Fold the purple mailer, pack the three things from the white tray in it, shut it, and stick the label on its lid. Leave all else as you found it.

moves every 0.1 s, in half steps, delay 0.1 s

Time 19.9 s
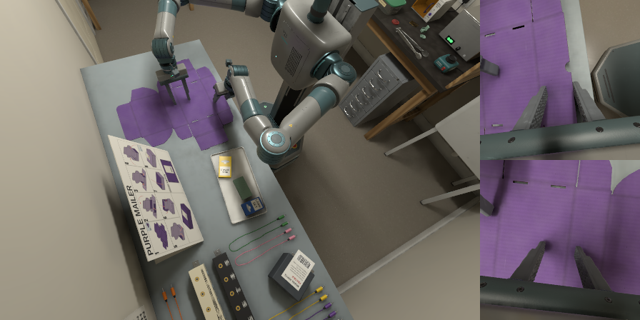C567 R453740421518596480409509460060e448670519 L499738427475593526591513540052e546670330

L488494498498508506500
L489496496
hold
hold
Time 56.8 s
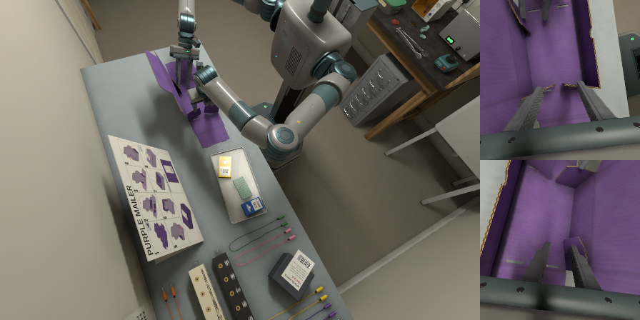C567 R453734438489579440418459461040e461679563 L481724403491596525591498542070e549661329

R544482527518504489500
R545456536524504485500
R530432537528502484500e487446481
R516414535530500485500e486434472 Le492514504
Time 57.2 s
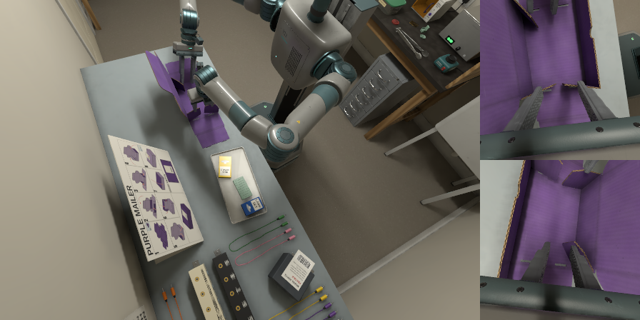C567 R459728443494586450414470459040e460674561 L481724403491597524591498542070e549661329

R512414534530500485500
R509440524
hold
hold
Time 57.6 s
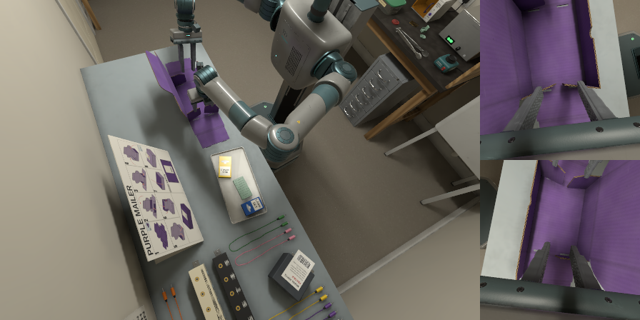C567 R461716448499592461412481456040e458666558 L481724403491597524591498542070e549661329

R501498498503498499500
hold
hold
R518504529505488497460
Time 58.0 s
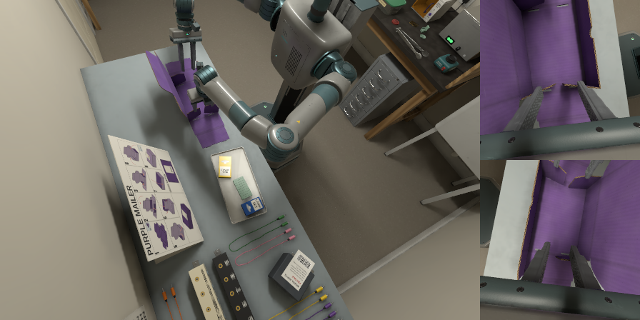C567 R461716448500593462413482455040e458666557 L481724403491597524591498542070e549661329

R532508561510476495500
R544510584515466492500
R547512585517464493500
R550516578517462493500
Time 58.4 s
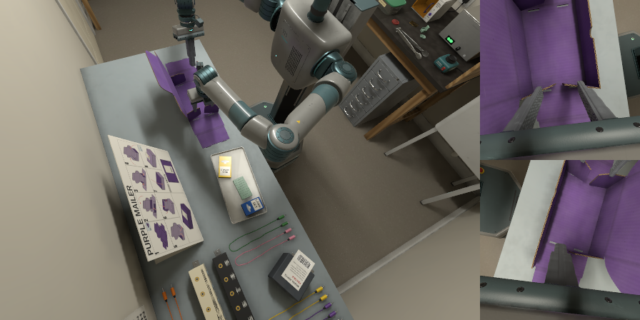C567 R467717461509595470421489439000e461666564 L481724403491597524591498542070e549661329

R551522570515462494500
R549530554512462496500
R546542539508460496500e506512508
R527560520504460501500e501518504
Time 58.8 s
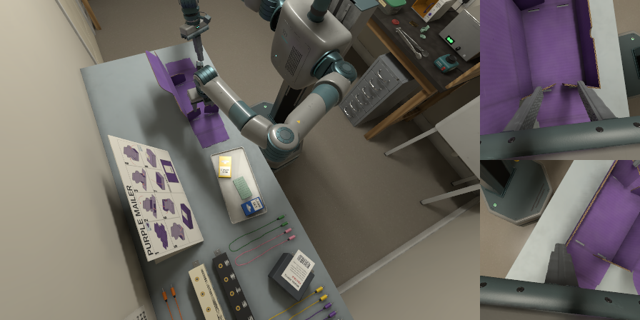C567 R476723471518596480438495422000e464668568 L481724403491597524591498542070e549661329

R505572504499460504500e497522497
R479560493495462509500e496522494
R462536487492464512500
R460514487491468514500
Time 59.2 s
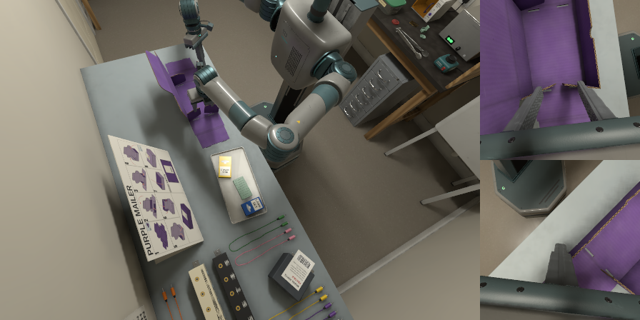C567 R474733471518597482459491409000e463672568 L481724403491597524591498542070e549661329

R466504489492472512500
R470500488492474510500
R470500484494474511500
R465500473494472513500
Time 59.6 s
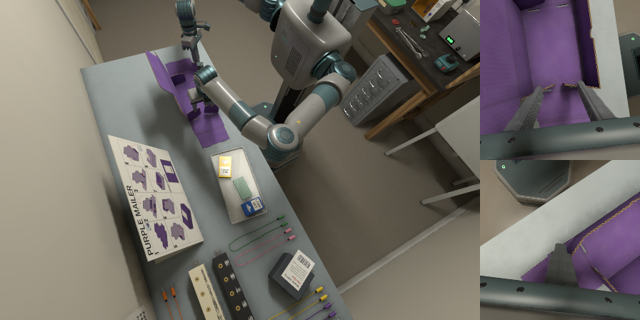C567 R468734470515597480476484404000e463673567 L481724403491597524591498542070e549661329

R463500458493472515500
R468500439494472513500
R481500424494470511500
R505500417495468509500
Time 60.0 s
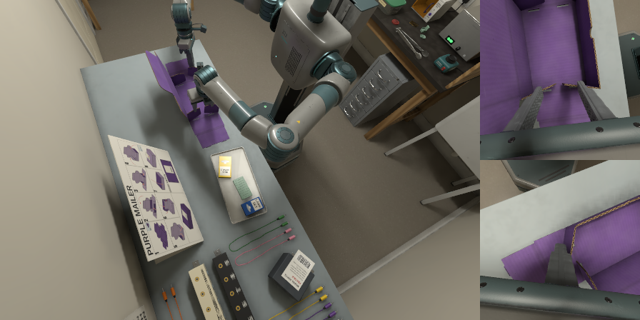C567 R463734460511597479496479402000e458673559 L480724403491597524591498542070e549661329

R529500421495466509500
R553500437495464509500e477498437
R563498456495464509500
R550498477495468509500
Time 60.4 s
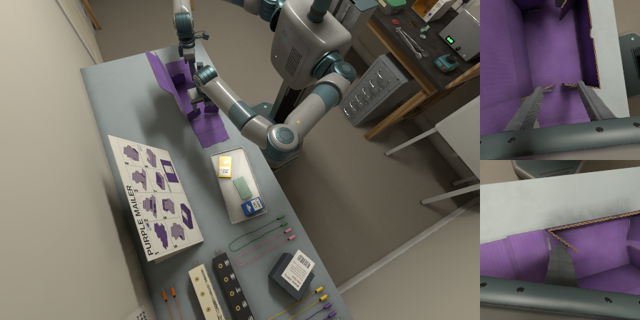C567 R470734449511597479518477404000e453673547 L481724403491597524591498542070e549661329

R525498489496474505500
R488494492497476503500
R460482489499478504500
R448446493500480506500
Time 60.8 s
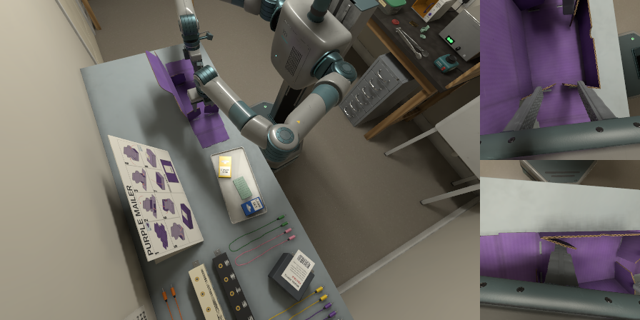C567 R470733447511597479534476409000e453673545 L481724403491597524591498542070e549661329

R443416506504484508500
R435420535509490509500e505450510
R428448564515496511500
R422480588516498514500
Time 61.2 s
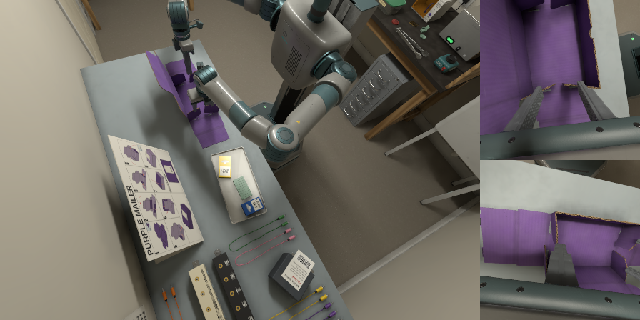C567 R458720452507598484542482411000e454666547 L481724403491596525591498542070e549661329

R424502601516496514500
R432522608516492510500
R440534611515488507500
R446544611513486504500e532512568
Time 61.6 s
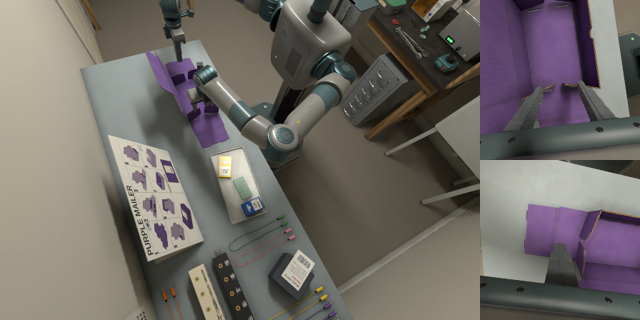C567 R446723471501600493547493412000e458667559 L481724403491597524591498542070e549661329

R451550608514486503500
R459568592510488501500
R468584570508490503500
R483580539506494502500
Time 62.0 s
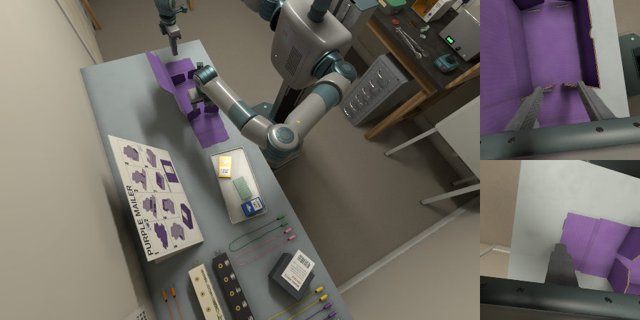C567 R438734489501600499554499416000e464671570 L481724403491597524591498542070e549661329

R496562513
R502534494
R507514485
R508502482
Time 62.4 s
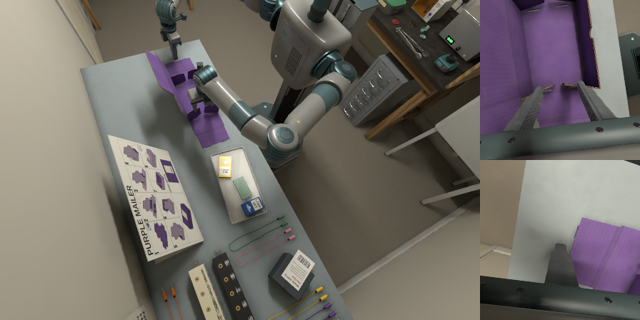C567 R437742490500600501555500416000e465673570 L481724403491597524591498542070e549661329

R511502479
R508500484
R506498489
hold
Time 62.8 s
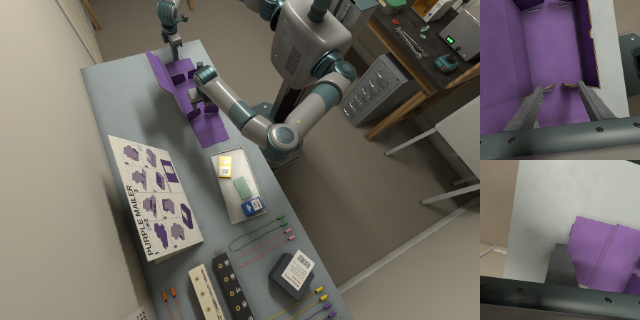C567 R439742488500600501555501416000e464673568 L481724403491597524591498542070e549661329

hold
R502494494494498504500
R502490494491498509500
R503488492487500515500
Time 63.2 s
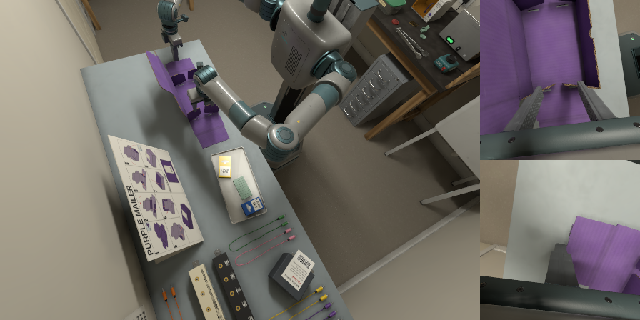C567 R438742488497600499555501417000e465673570 L481724403491597524591498542070e549661329

R504488493485500518500
R503490492478498522500
R503492492470498521500
R504492493470502515500
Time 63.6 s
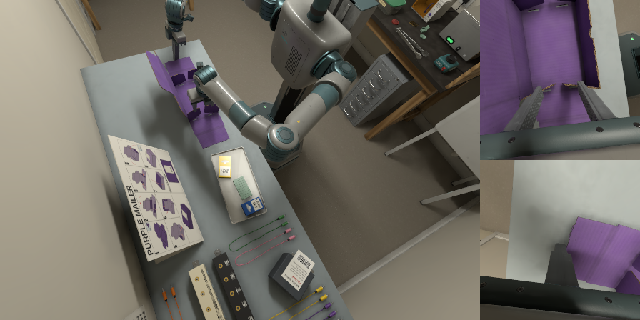C567 R438740488484598487555498417000e470674578 L481724403491597524591498542070e549661329

R506490494474508508500
R507490492477512505500
R505488491478514503500
R505484491473516497500
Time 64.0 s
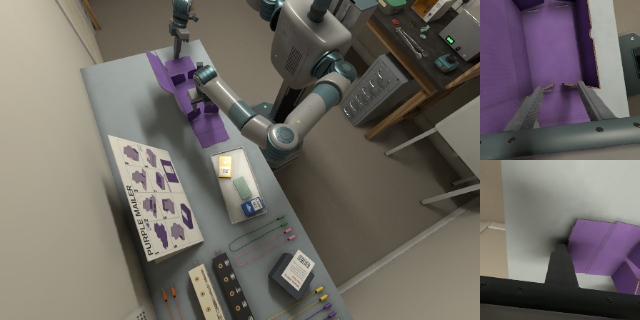C567 R439739487477594474550488414000e477674586 L481724403491597524591498542070e549661329

R508476490470516490500
R510462484468514481500
R511448479471508473500
R510444472480500470500
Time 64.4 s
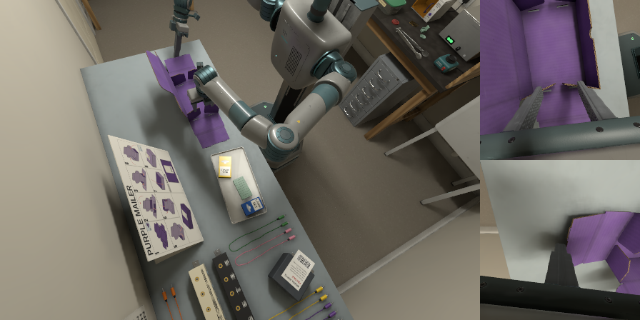C567 R440733486483590459541468414000e483673592 L481724403491597524591498542070e549661329

R506450468489492469500
R503458465496488469500
R503460465498486470500
R509464467493486470500
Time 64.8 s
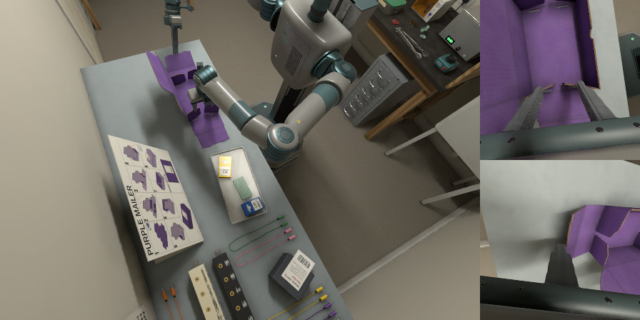C567 R441725481503589454538457418000e477672586 L481724403491597524591498542070e549661329

R515466467489486471500e475496475
R519470468484488472500e481496481
R519470468482490473500
R512478477487494481500
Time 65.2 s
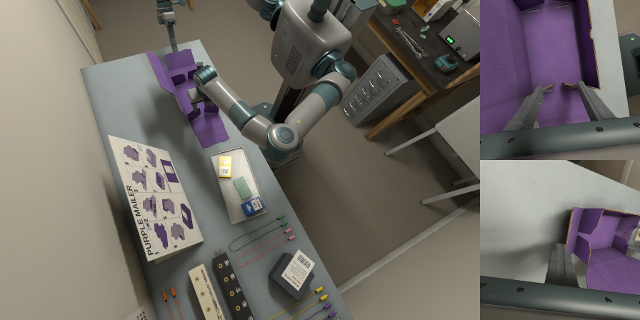C567 R444720475522582448536444426000e473672582 L481724403491597524591498542070e549661329

hold
hold
hold
hold
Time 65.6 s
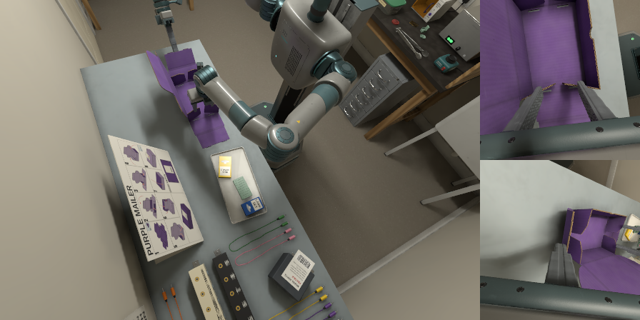C567 R444718474526580446534440428000e473672581 L481724403491597524591498542070e549661329

hold
hold
R501502496
hold
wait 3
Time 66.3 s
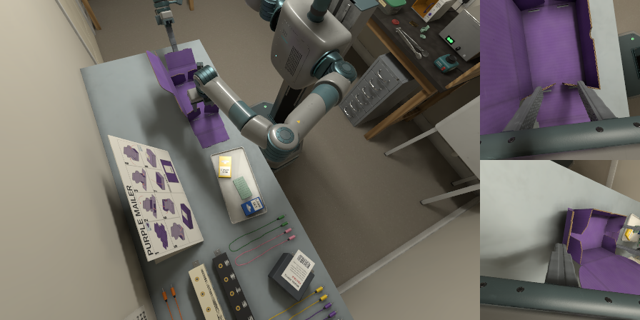C567 R444719474526580446534440428000e473672581 L481724403491597524591498542070e549661329

R516500484485500499515
R531502470469498498535
R537510458459498497500
R534518448458498494535
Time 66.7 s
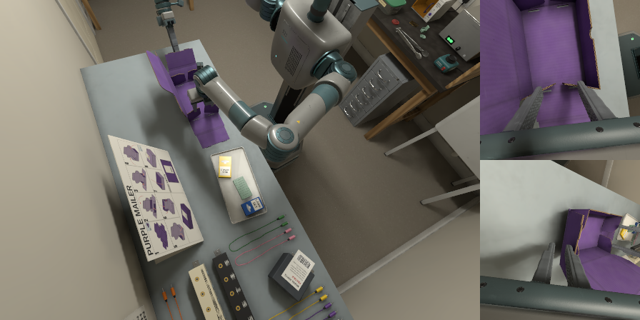C567 R447719471527573438534432435035e476674585 L481724403491597524591498542070e549661329

R531528439466498493500
R530528434477500492524
R534518429491500495500
R534504429503500497483
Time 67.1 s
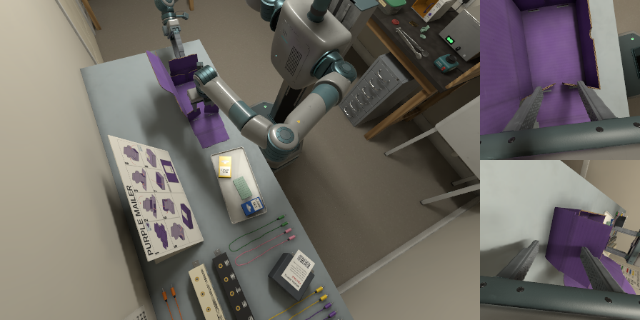C567 R453724460530559425532420450089e475678583 L481724403491597524591498542070e549661329

R530498441516500501500
R521498456525502506500e463480454
R515498467530502510500
R513498473532502511486
